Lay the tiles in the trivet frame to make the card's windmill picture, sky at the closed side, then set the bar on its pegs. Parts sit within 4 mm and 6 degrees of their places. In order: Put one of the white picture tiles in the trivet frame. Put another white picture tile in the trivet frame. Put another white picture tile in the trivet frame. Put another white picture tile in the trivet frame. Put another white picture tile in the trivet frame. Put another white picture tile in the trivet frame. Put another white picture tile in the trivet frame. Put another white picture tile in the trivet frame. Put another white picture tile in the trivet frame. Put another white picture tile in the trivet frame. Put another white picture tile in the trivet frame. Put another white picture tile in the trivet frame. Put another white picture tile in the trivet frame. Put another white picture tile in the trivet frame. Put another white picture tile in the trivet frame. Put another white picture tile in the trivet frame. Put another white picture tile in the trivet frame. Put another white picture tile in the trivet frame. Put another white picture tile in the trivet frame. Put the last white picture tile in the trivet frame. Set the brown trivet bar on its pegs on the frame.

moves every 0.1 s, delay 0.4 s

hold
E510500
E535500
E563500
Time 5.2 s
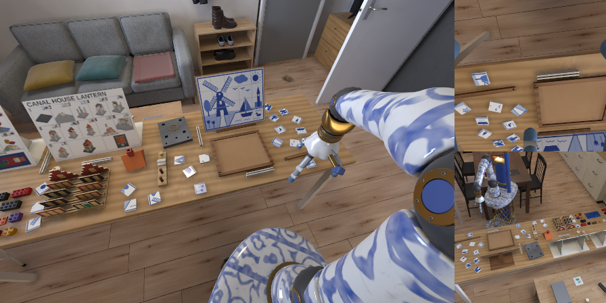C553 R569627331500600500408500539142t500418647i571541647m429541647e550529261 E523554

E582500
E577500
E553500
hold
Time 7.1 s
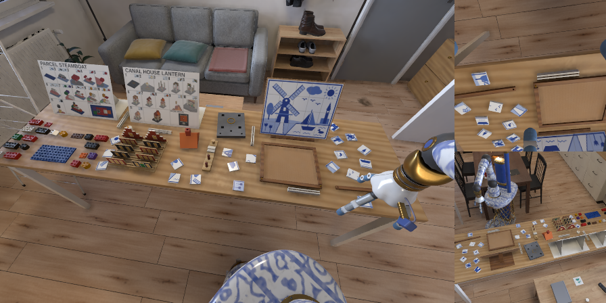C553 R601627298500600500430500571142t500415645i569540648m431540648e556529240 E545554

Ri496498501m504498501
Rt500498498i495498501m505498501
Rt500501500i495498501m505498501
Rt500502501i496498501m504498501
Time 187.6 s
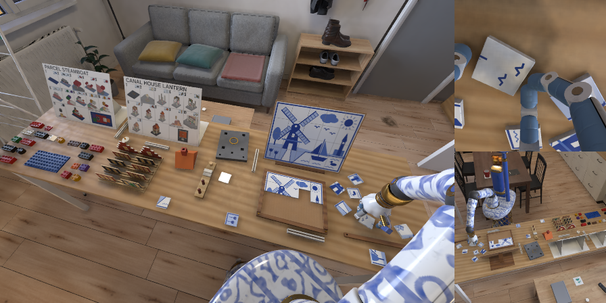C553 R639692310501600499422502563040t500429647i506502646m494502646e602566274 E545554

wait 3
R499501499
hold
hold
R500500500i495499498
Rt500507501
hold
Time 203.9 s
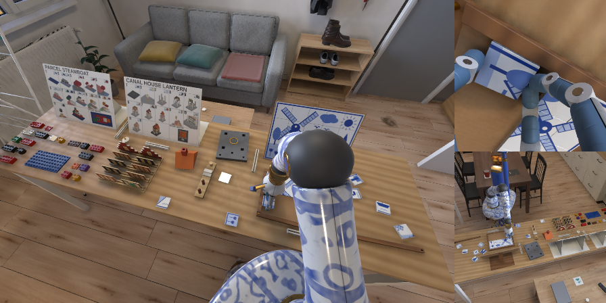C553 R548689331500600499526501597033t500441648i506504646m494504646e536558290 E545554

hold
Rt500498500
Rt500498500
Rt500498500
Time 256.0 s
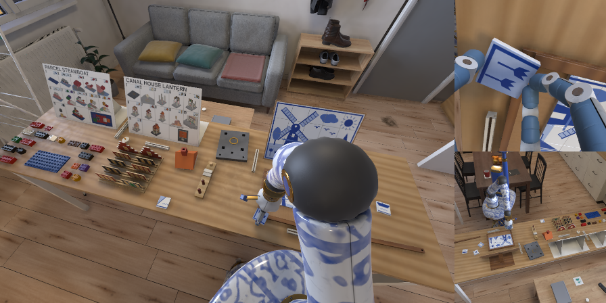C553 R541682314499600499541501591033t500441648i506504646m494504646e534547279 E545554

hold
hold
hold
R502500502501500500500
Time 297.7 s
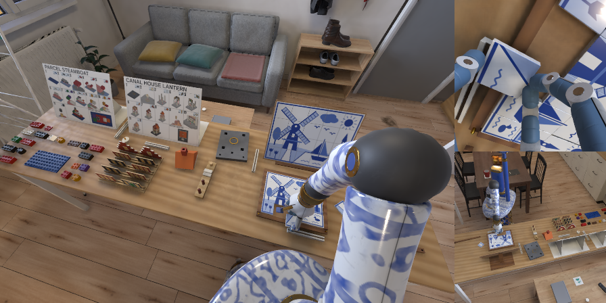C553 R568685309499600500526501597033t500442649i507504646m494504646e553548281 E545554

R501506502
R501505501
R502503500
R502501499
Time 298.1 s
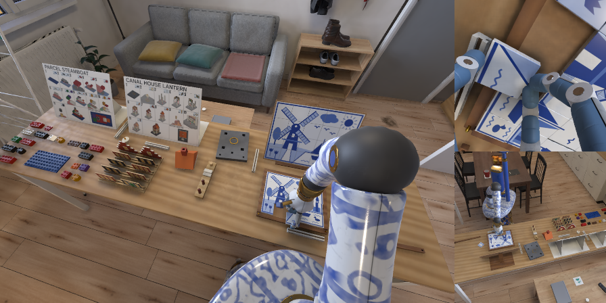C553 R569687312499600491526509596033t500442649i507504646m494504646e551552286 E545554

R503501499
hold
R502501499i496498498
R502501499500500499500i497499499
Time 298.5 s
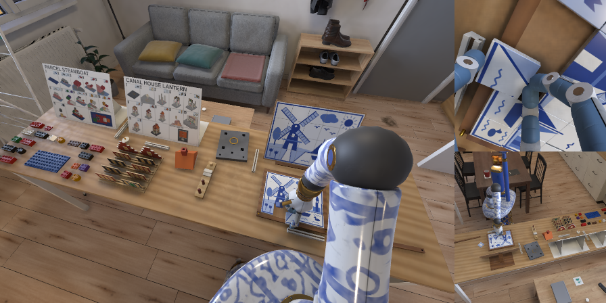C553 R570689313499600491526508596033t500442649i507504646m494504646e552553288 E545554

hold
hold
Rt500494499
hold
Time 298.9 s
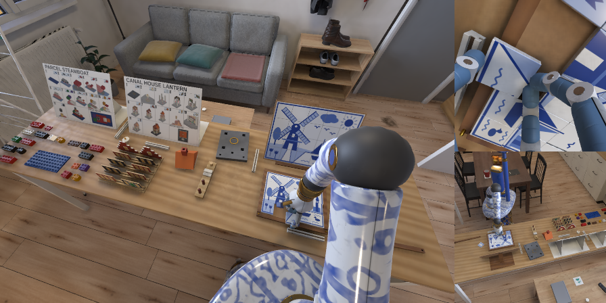C553 R570689313499600492526508596033t500442648i507504646m495504646e552553288 E545554

Rt500494499i498499499
Rt500494499
Rt500495499
hold
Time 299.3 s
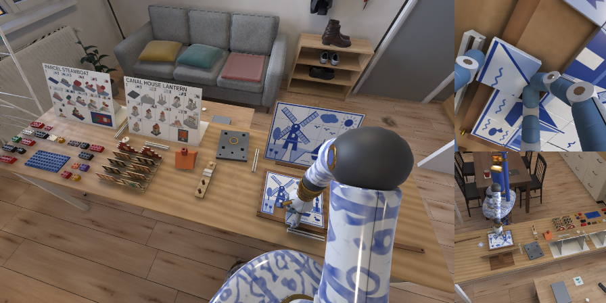C553 R570689313500600492527508596035t500439648i508504646m495503646e552553288 E545554

Rt500498500
Ri499500500
Rt500499500
Rt500498500
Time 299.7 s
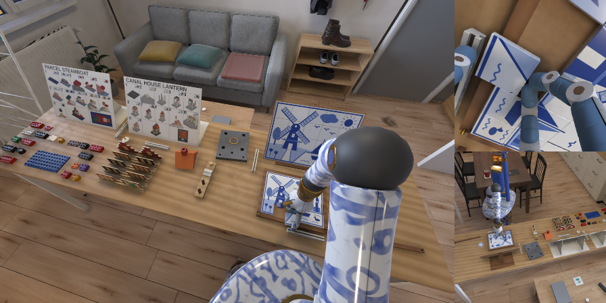C553 R570689313500600492526508596039t500432647i508503646m494502646e552553288 E545554

hold
Rt500498500
R500500499501500500500t500498500
R499495499509500499500t500498500
R498490499516500498500t500498500
R499489501516500497500t500498499
R500492505511500497500t500501500
R502498510506500499500t500502500
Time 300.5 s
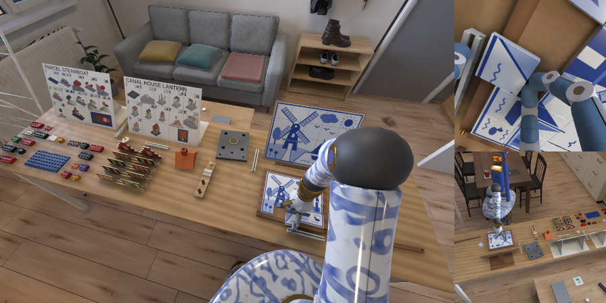C553 R570689312500600494526506596042t500427647i508503646m494502646e553551286 E545554

R504501512
R505502513500500500500t500502500
R504501512t500502500
R502500510t500503500
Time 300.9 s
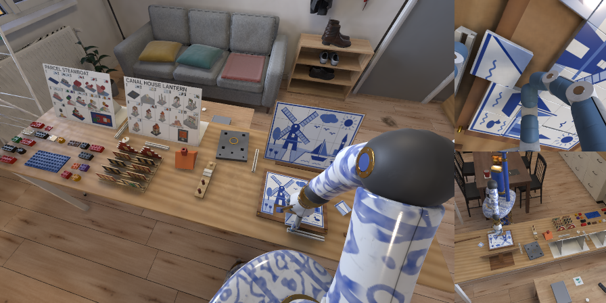C553 R570685314504599512526487596043t500426646i508503646m495502646e557547280 E545554

R502500506
Rt500501501
R501500501t500502501
hold
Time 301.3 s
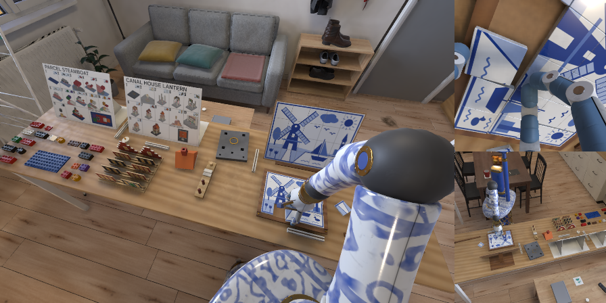C553 R572686320504599514526486595041t500428646i508503646m495502646e557549282 E545554

Rt500502501
R500500500
R499500497
R500498494
R504491495t500501500
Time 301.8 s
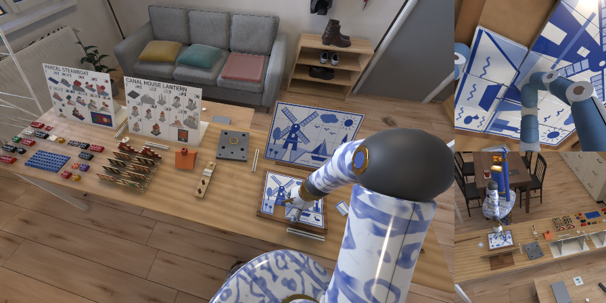C553 R572686321504599514526486595042t500428647i508503646m495502646e557549283 E545554

R512485497500504500500t500499499
R527486498499518500500
R540492498498534501500e493503505
R543496499498543502500
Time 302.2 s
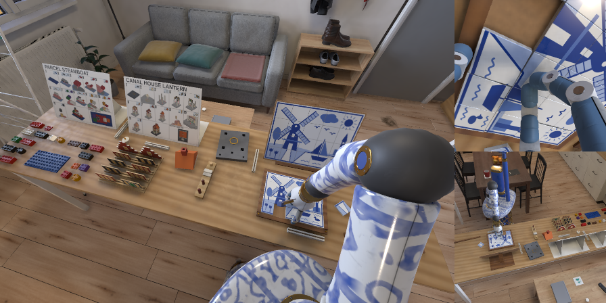C553 R573684319504599514526485595040t500430647i508503646m495502646e557547281 E545554

R541498499498546502500
R539499498498547502500
R538500498499548502500
R536500498499548502500
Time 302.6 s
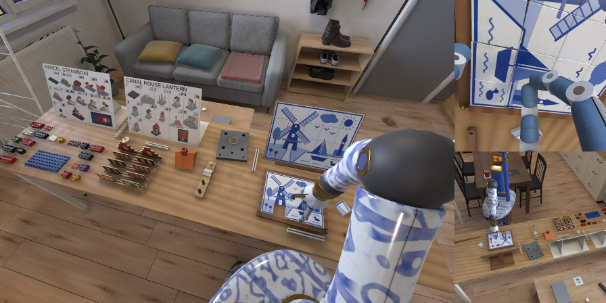C553 R585680318507599510557488581041t500429646i508503646m495502646e556547280 E545554

R535500498499547502500
R536500498500547502500
R537501498501548502500e511522517
R538502498502547502500e515524516
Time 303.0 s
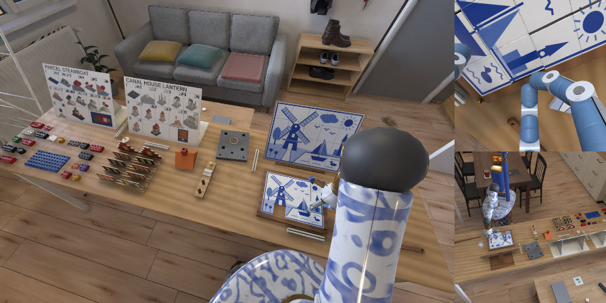C553 R602680317507600502597492525041t500428646i508503646m495502646e555553287 E545554

R539503498502546502500
R539505497502542502500
R537507497502536501500
R527511498502524500500
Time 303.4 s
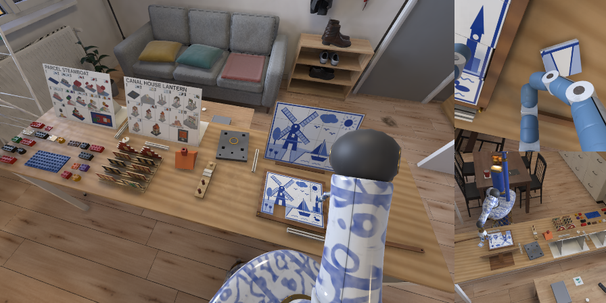C553 R619681316503600498586497449041t500428646i508503646m495502646e560564296 E545554

R516513498501512500500
R506509499501505500500
R502503500
hold
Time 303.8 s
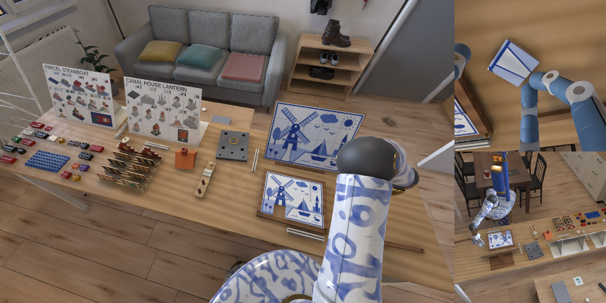C553 R633683315500600499551500414041t500428646i508503646m495502646e568572299 E545554

hold
hold
hold
hold
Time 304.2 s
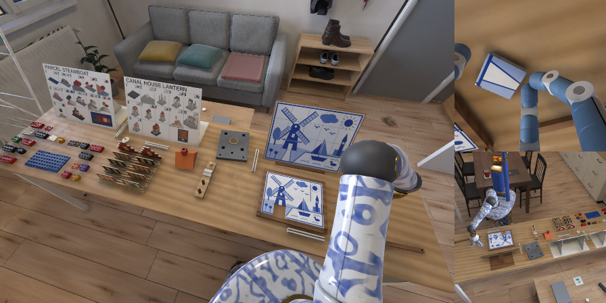C553 R635686315500600501545501411041t500428646i508503646m495502646e572575300 E545554

R499500499
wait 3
Ri501502500m499502500
hold
Ri501502500m499502500
Ri501502500m498501500
Rm498501500
hold
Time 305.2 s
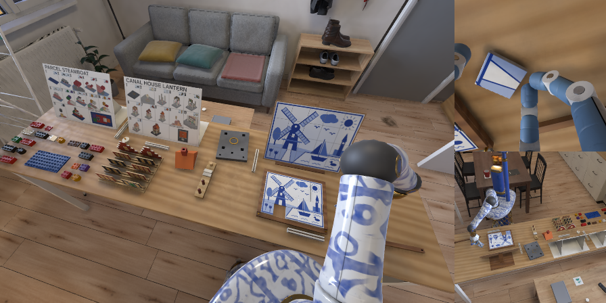C553 R635686315500600501545501411042t500428646i509503647m495502646e572575299 E545554

Rm497502501
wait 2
Ri498499500m502499500
Rm502499500
hold
Ri498499500m502499500
hold
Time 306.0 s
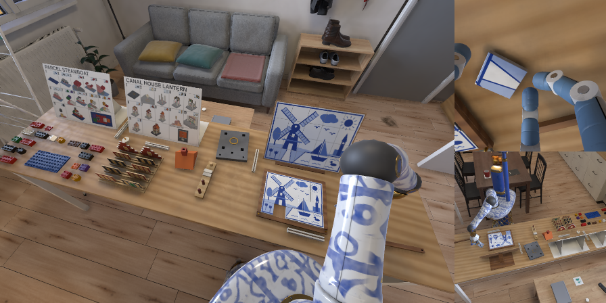C553 R635686315500600501545501411047t500428646i510506647m490506647e572575299 E545554

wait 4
Ri496498498m504498498
hold
Ri496498498m504498498
Ri496498498m504498498
hold
hold
Ri496499498m504499498
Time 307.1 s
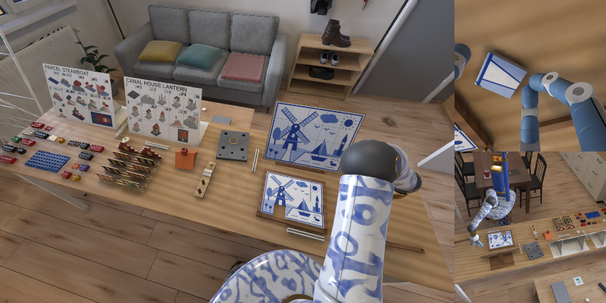C553 R635686315500600501545501411041t500428646i507503646m494502646e572575299 E545554

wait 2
R496501497
R491503493499500500500
R490505492
R491505493
R493505495
R495505497
R498507498
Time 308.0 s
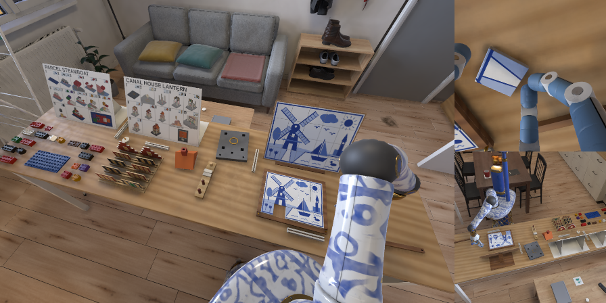C553 R633687313500600500545500411041t500428646i507502646m494502646e571574299 E545554

R500509499
R500508500e500507503
R500504500
R500501500
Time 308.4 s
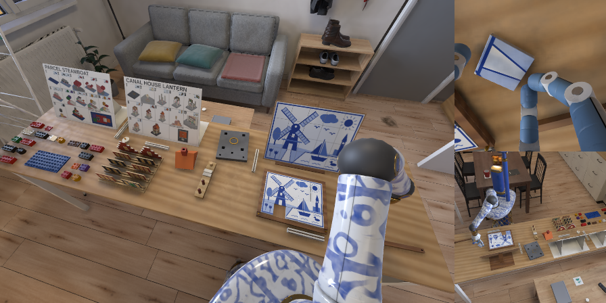C553 R630689311500600500545500411041t500428646i507502646m494502646e570574299 E545554

hold
hold
Rt500507501
hold
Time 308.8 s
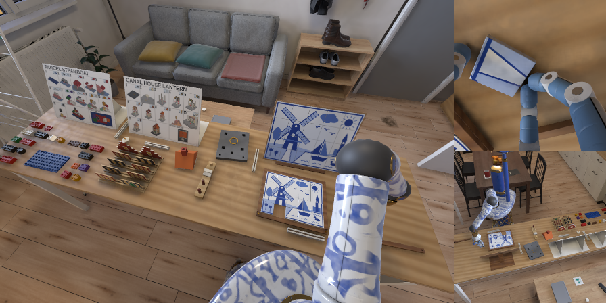C553 R630692311500600500545500411041t500428646i507502646m494502646e570576300 E545554

Rt500507501
Rt500507501
Rt500507501
Rt500507501
Rt500507501
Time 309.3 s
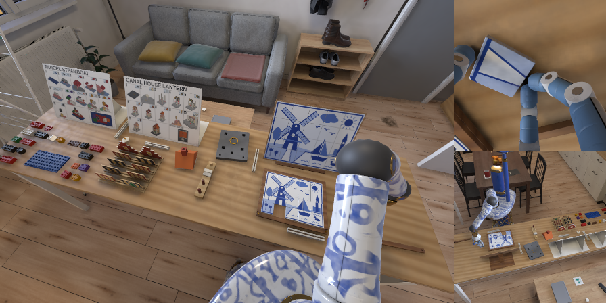C553 R630692311500600500545500411037t500434647i507502646m494502646e570576300 E545554

Rt500507500
hold
hold
R495491499
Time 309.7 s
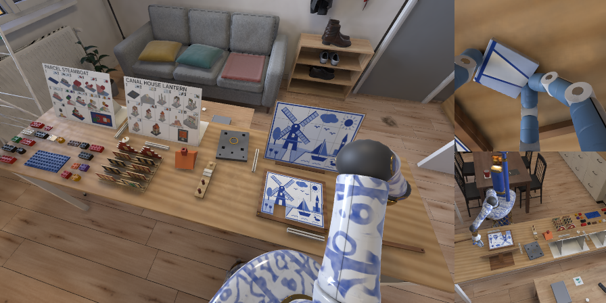C553 R630692311500600500545500411033t500440648i507503646m494503646e570576300 E545554

R488481499500496500500
R473475500500481500500
R459476500500466500500
R452482500500457500500
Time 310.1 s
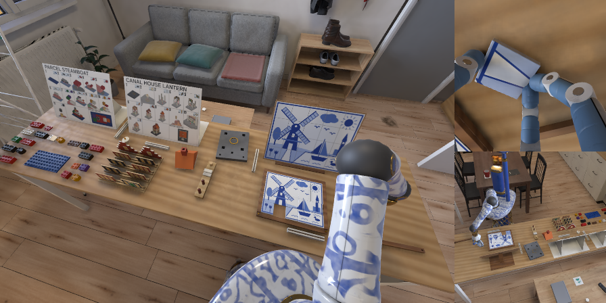C553 R629691311500600500545500411033t500442648i507504646m494504646e569575300 E545554

R452490500499453500500e477472483
R454495500499452500500e481478485
R455498500499452501500e486481484
R456499500499452501500e489483484
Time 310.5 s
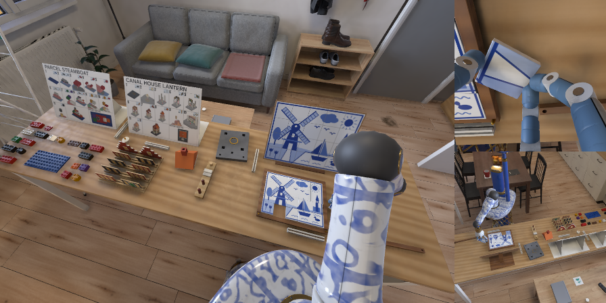C553 R617682311501600500572500431033t500442648i507504646m494504646e562565296 E545554

R457499500499452501500e491485485
R457500500499452501500e492487487
R456501499500452501500e491489488
R454501499500453501500e489490489
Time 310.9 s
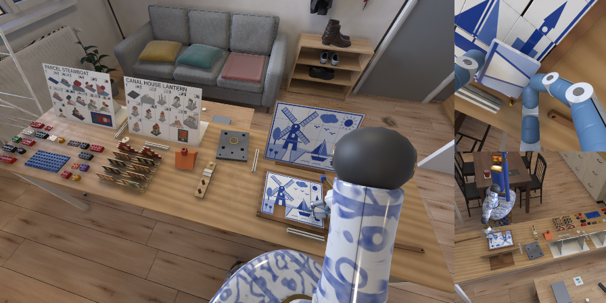C553 R595680311501600500600499504033t500442648i507504646m494504646e553552287 E545554

R452501500500454500500e488492490
R453503500499458500500
R457505500499465501500
R469509502500477501500
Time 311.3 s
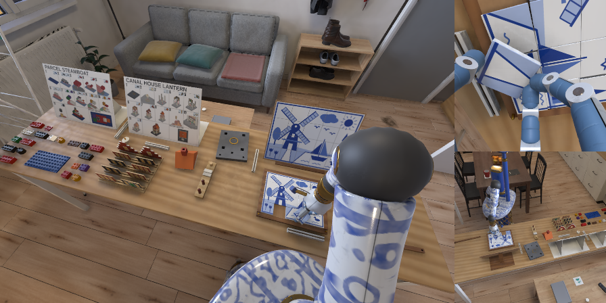C553 R576681311501600500573500569033t500442648i507504646m494504646e548547281 E545554

R483511504500489501500
R493508503500496501500
hold
hold
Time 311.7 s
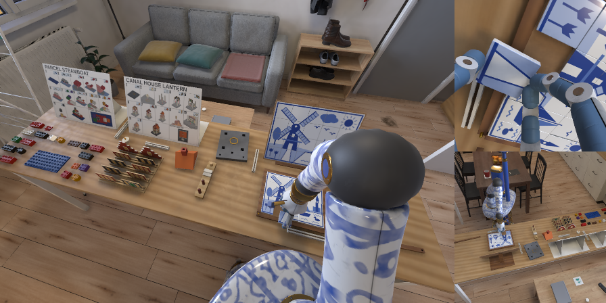C553 R560682311501600500532500595033t500442648i507504646m494504646e544546280 E545554

hold
R501501503499500495500
R501502506498500490500
R499504507498500489500
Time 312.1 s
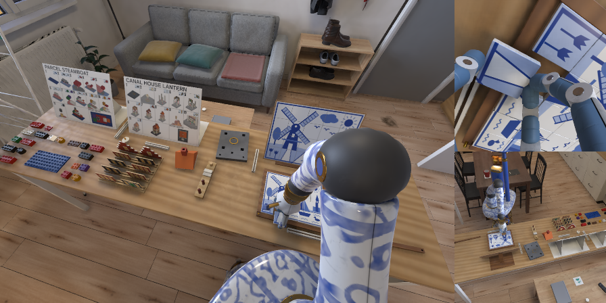C553 R557685312500600500526500597033t500442648i507504646m494504646e543548282 E545554

R500505507499500490500
R499504505499500494500
R498503503
R497502502
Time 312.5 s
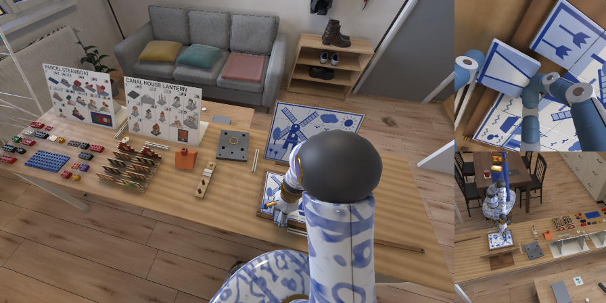C553 R557686314511599498526500597033t500442648i507504646m494504646e533551283 E545554

R497502501
R499502500501500504500
R501502500502500508500
R504503500503500510500
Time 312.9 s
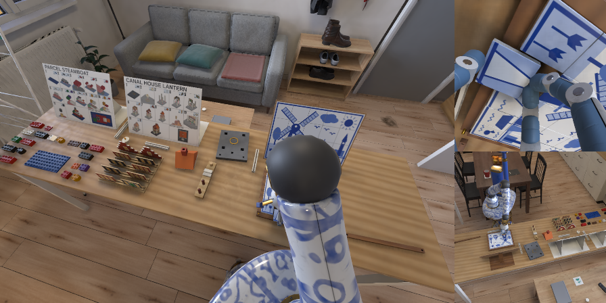C553 R557688315516599497526499597033t500442648i507504646m494504646e527554284 E545554

R504503499503500510500
R503503499502500507500
Rm503499499
Rm502498499
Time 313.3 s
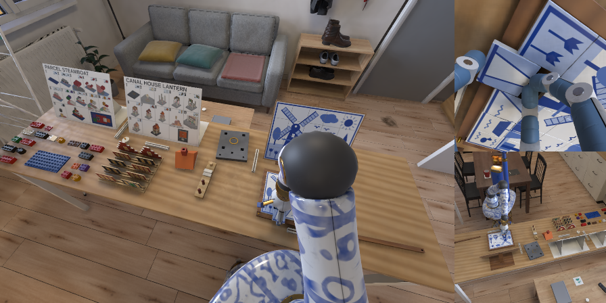C553 R556689316507600499526499597032t500442648i506504646m494503646e537552286 E545554

hold
Rt500495499m501499499
Rt500494499
Rt500494499
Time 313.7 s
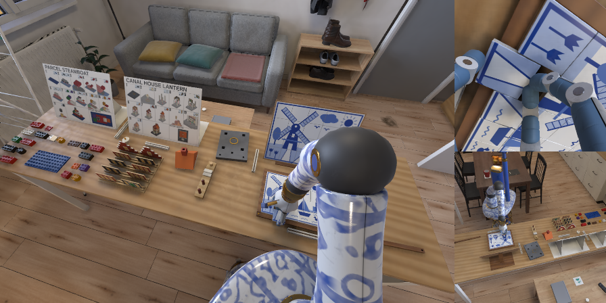C553 R557689316501600501526499597032t500442648i507504646m494504646e544551286 E545554

Rt500494499i496498498
hold
hold
Rt500499500
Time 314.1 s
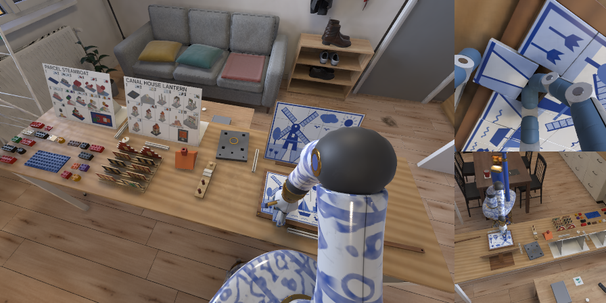C553 R557689316501600501526499597036t500436647i506503646m493503646e544551286 E545554

hold
R500500500i496498498
Rt500499500
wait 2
R501497500504500499500
R501494500507500499500t500499500
R502492502509500498500i496499498
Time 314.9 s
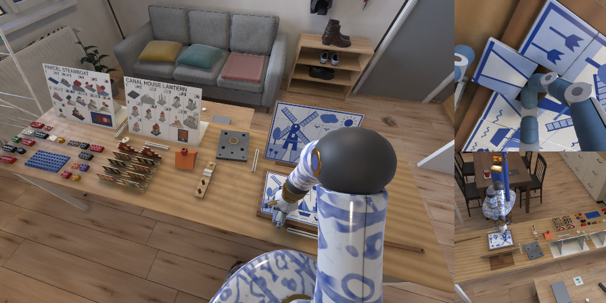C553 R557689316501600501526499597039t500431646i506502646m493502646e544552286 E545554

R503493505508500498500
R503495510505500499500
R504498513t500499500
R503500514
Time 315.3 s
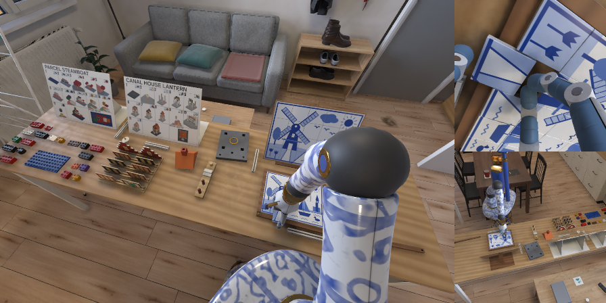C553 R557688316502600508526492596039t500431646i506502646m493502646e545550284 E545554

R503500513
R502500509
R501500506t500501501
hold
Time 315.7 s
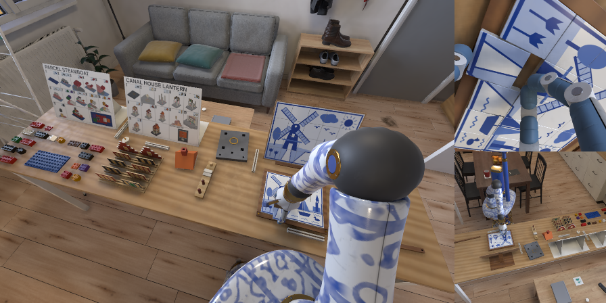C553 R559686321504599514526486596040t500429646i506502646m493502646e547549283 E545554

Rt500501501
R500500501t500500501
hold
R500500500t500500499
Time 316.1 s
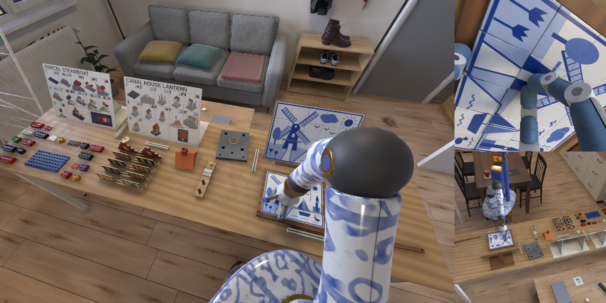C553 R559686324504599514526486596041t500429647i506502646m493502646e547550284 E545554

R500499497t500500499
R500498494t500499499
R503491493t500501500
R511485493
R529486488
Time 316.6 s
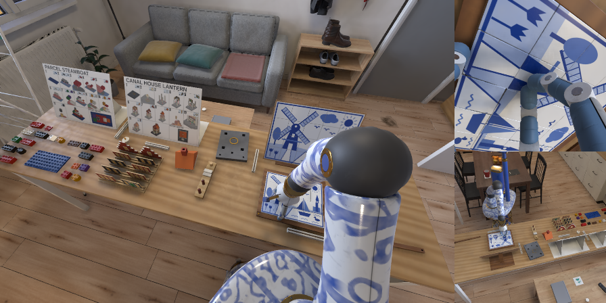C553 R559686324504599514526486596042t500427647i506502646m493502646e546550284 E545554

R546491482498500500500
R556496479497499500500
R559498477496499501500
R560499477496499501500e535502494
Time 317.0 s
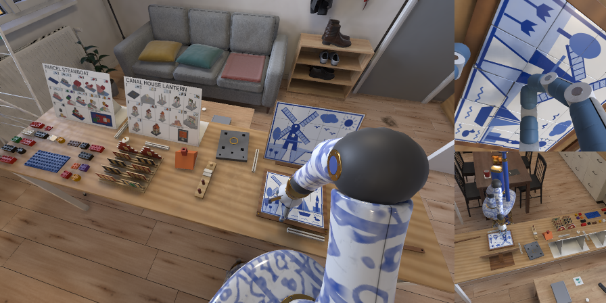C553 R561683322504599514526486596041t500428646i506502646m493502646e548547281 E545554

R561499476496499500500
R560500476495498500500
R561500476495498501500
R561500477496499501500
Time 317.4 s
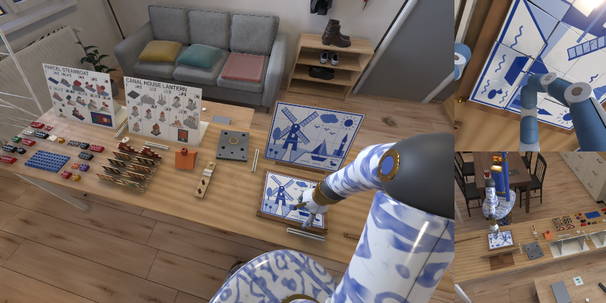C553 R586680312502599510525490596041t500429646i506502646m493502646e566545275 E545554

R560501477496499500500
R560502476496499500500
R558502477496499500500
R552505479497499500500
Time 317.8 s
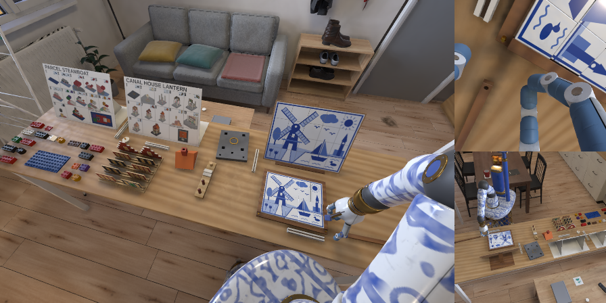C553 R609680303501600504522496597041t500429646i506502646m493502646e577547273 E545554

R543508483498499499500
R529512489499500499500e517517503
R516513494
R507509498499500499500
